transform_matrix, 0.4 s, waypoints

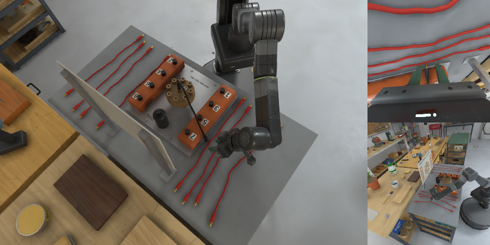R 654 -279 53, -29 -46 -84, 65 -74 18, 36. Base. Camera 970 -370 981, -43 -2 -90, 17 98 -10
matrix: 0.703 0.647 -0.294 0.654 0.492 -0.742 -0.457 -0.279 -0.514 0.176 -0.839 0.053; gripper: 0.036
base: 0.000 0.000 0.000

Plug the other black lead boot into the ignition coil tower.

matrix: 0.654 0.723 -0.224 0.641 0.540 -0.653 -0.531 -0.276 -0.530 0.226 -0.817 0.048
